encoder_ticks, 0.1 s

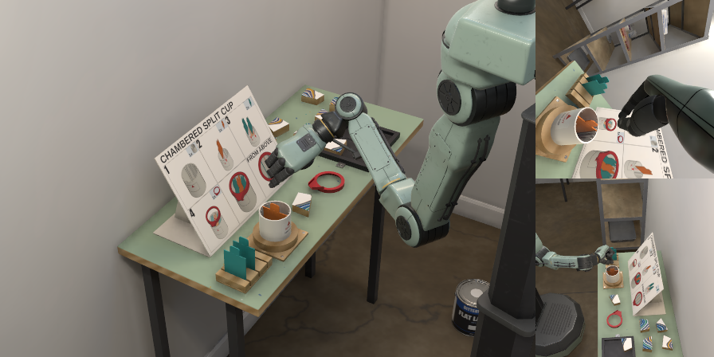R joints 19 10 107 59 -99 -104, 576 39 197, 53 24 -81, -12 97 21, 0, tips 19 49 148, 23 65 150, 8 53 77, -14 51 69. Torso joints 778. Camera -569 1154 1390, 58 -55 -60, -70 -71 -2
2260,2158,3269,2723,920,866,0,19,49,148,23,65,150,8,53,77,-14,51,69,778

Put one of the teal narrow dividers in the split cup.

2242,2145,3277,2716,936,871,1,20,46,148,23,68,150,8,52,83,-14,49,74,778
